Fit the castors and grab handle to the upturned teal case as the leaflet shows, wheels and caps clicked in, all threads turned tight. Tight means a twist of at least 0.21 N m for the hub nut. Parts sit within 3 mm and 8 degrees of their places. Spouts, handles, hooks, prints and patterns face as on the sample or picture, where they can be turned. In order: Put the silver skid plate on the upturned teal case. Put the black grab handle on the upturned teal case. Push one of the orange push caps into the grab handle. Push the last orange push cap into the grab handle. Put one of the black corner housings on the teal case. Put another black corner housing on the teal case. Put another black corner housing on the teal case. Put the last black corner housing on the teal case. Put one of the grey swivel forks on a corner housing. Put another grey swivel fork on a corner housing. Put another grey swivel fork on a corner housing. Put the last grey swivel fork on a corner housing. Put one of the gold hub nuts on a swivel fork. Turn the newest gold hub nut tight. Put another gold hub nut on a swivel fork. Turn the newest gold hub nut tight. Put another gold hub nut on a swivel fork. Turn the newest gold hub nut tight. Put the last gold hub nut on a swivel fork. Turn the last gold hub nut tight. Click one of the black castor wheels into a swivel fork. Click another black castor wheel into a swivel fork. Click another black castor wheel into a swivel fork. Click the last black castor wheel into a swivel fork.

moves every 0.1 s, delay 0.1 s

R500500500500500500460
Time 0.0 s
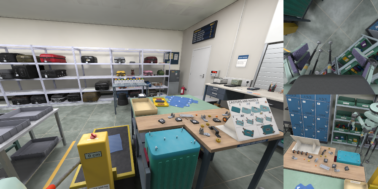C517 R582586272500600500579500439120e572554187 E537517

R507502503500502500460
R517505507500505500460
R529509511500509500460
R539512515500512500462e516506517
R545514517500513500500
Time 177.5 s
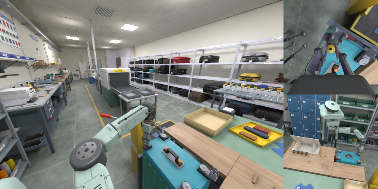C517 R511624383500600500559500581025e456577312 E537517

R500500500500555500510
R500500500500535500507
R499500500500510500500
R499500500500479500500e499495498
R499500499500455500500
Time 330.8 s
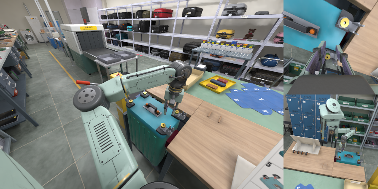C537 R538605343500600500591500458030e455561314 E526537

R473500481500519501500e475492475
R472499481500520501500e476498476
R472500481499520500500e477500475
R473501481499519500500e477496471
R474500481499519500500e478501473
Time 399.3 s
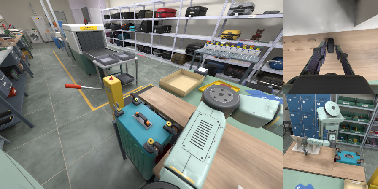C537 R627614246500600500441500580026e563558309 E526537

hold
hold
hold
R500486501e498490498
R498471503e494483498
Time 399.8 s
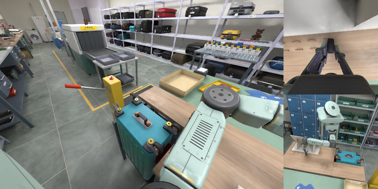C537 R627614246500600500441500580019e563558309 E526537

R492458509500497500500e487479501
R485454517500495500500e479479506
R476460527500492500500e470483513
R469470535501490501500e460486519
R464483540500488501500e454492522
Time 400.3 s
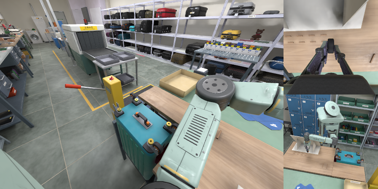C537 R623597251501600499437501578019e554549312 E526537

R461492542500487501500e450497523
R458498541500487501500e447502523
R457501539500487501500e446503519
R455501538500486501500e444505516
R454501537500486501500e443506512
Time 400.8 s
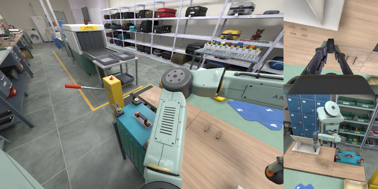C537 R601591273501600500420501560019e528547323 E526537

R454501535500487501500e443507508
R453501534500487501500e441509504
R452500534500487501500e442510500
R452500533500487501500e442512497
R452501533500487501500e443513493
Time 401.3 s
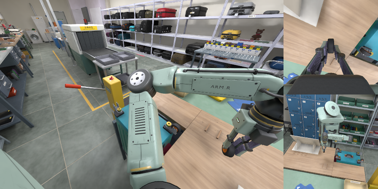C537 R578591291501600500408501540019e497551327 E526537

R452501532500487501500e440504484
R451500533500487501500e438497476
R451500532500487501500e443502475
R450500532501486501500e446500470
R452501531501487500500e450498466
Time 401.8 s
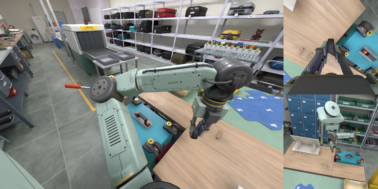C537 R553591308500600499402500517019e466555319 E526537

R451500531500487500500e456502467
R452500531500487500500e462500466
R450500532500487501500e465495463
R451500530501487501500e472498467
R452500530501487501500e476503472
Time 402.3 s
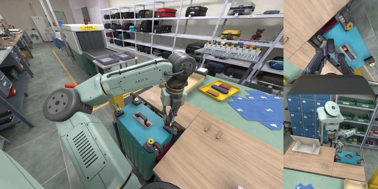C537 R527591324500600499400500494019e444554301 E526537

R451500531500487501500e480495470
R452500530500487500500e484493472
R451499530501487500500e487497477
R450500531501487500500e489504484
R451500531500487501500e493504490
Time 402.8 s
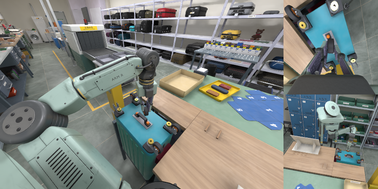C537 R502591340501600499404501470019e433554287 E526537

R452500531500487501500e495504493
R452500531501487501500e497503496
R452501531501487501500e498502498
R452502531501487501500e500502502
R453505530500488501500e501504505
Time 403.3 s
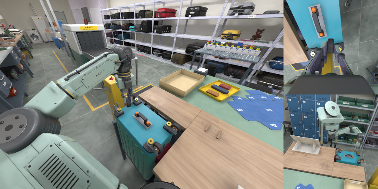C537 R477591356500600499414500449019e430556283 E526537

R455508529500488501500e502505507
R465511523501491501500e501506506
R477512516501494501500e500507503
R490509508501497501500e500504503
R496505505
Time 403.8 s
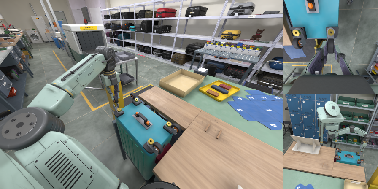C537 R457595369500600500424500434019e431559286 E526537

hold
hold
hold
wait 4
R500507500
R500513500
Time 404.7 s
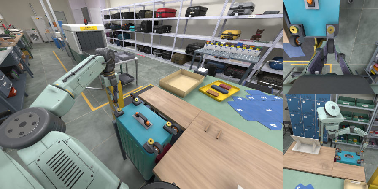C537 R456597370499600500425500434019e431559286 E526537

R500516500
R500515500
R500514500
R500514500e498505499
R500513500e498504498
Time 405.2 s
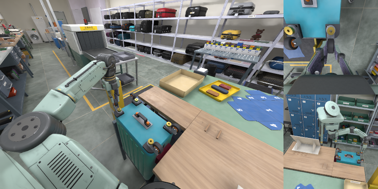C537 R456603370499600500425500434019e429564286 E526537

R500511500e499504500
R500510500e499504500
R500509500
R499509500
R499513500
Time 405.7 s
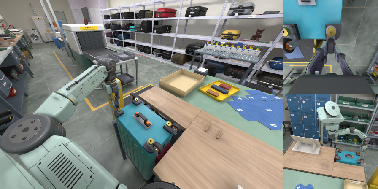C537 R456609370500600501425500434019e429565286 E526537

R499516500
R500519500
R500520500
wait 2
R499514500
R499509500
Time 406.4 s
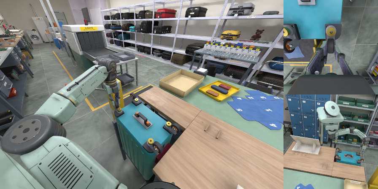C537 R456609371499600501425500434019e429566286 E526537

R500503500
R500499500499500499500
R500498500
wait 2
R500499500
R500500500499500500511
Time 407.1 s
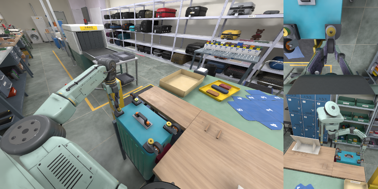C537 R456608370500600501425500434019e429566285 E526537

hold
hold
hold
hold
hold
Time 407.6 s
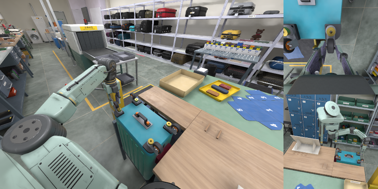C537 R456608370499600500425500434030e429566286 E526537

R500490499500500500540e502491500
R500478499500500500540e503487499
R502464496500500500540e505481499
R504458491500500499540e505479498
R507458482500500500535e502478490
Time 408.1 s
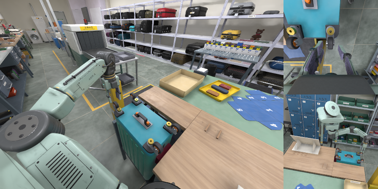C537 R456598369500600500425500434050e430561285 E526537

R510464473e498482484
R514472466e495486478
R515480464e494489476
R513487469
R509492478
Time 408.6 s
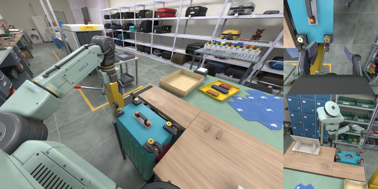C537 R462582354499600501425500434080e429552277 E526537

R506496487
R503499494
hold
hold
R500500500
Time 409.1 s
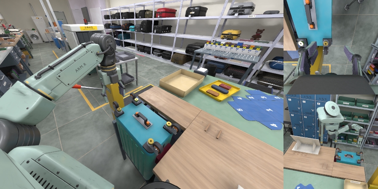C537 R464581349500600500425500434080e427551273 E526537

hold
hold
hold
hold
hold
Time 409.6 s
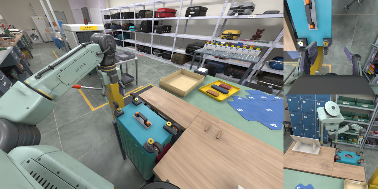C537 R464581349500600500425500434080e428551273 E526537

hold
hold
hold
hold
hold
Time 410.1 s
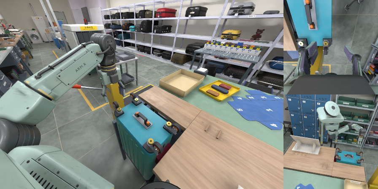C537 R464581349500600500425500434080e428551273 E526537

done
